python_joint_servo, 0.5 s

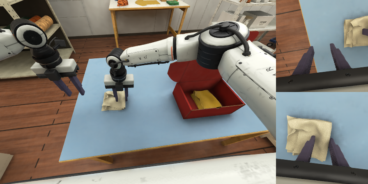R joints 94 0 -112 72 -78 68 -111, 478 53 14, 0 6 -100, 0 -100 -6, 42. L joints 88 52 -83 101 90 -95 50, 466 257 112, 0 0 -100, 0 -100 0, 50. Torso joints 325. Base. Head -6 52. Camera 145 -8 487, 62 -6 -78, -10 -100 0
right.servo_j([1.647, -0.004, -1.947, 1.257, -1.354, 1.185, -1.937])
right.gripper.move(0.042)
left.servo_j([1.532, 0.901, -1.454, 1.768, 1.565, -1.662, 0.865])
left.gripper.move(0.050)
torso.move(0.325)
base.move(0.000, 0.000, 0.000)
head.move(-0.099, 0.902)

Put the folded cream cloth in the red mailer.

right.servo_j([1.637, -0.025, -1.946, 1.230, -1.350, 1.188, -1.943])
right.gripper.move(0.032)
left.servo_j([1.532, 0.901, -1.453, 1.766, 1.566, -1.662, 0.863])
